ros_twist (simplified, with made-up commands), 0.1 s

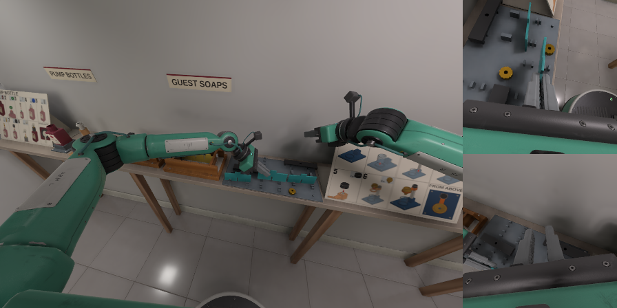R 637 -245 1042, 75 35 -57, 42 -91 0, 18. L 568 -101 896, -7 -76 -64, -100 9 0, 3. Base. Camera 140 5 1350, 76 6 -65, 8 -100 0

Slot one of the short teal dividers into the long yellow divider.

right_twist: {linear: {x: 0.000, y: 0.000, z: 0.000}, angular: {x: 0.00, y: 0.00, z: 0.00}}
right_gripper: {position: 0.018}
left_twist: {linear: {x: 0.037, y: 0.108, z: 0.067}, angular: {x: 0.00, y: 0.01, z: 0.56}}
left_gripper: {position: 0.000}
cmd_vel: {linear: {x: 0.000, y: 0.000}, angular: {z: 0.00}}
